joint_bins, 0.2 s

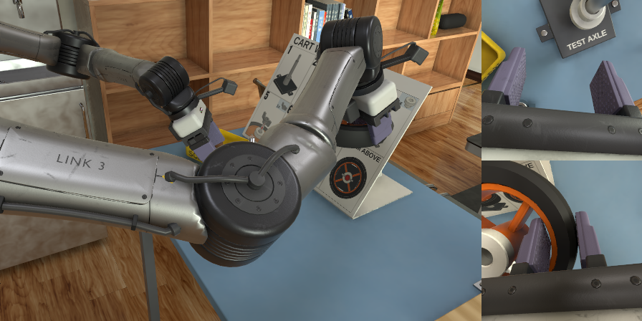R joints 71 29 -55 73 -130 85 34, 720 -240 232, 47 0 -88, -1 -100 0, 31. L joints 61 25 -76 105 -138 73 46, 545 11 107, 47 -28 -84, -52 -86 0, 72. Torso joints 382. Base. Camera 187 -688 556, 45 73 -52, 86 -50 4

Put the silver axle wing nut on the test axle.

122 129 126 151 125 136 146 0 129 131 128 128 145 146 131 194 128 128 128 128
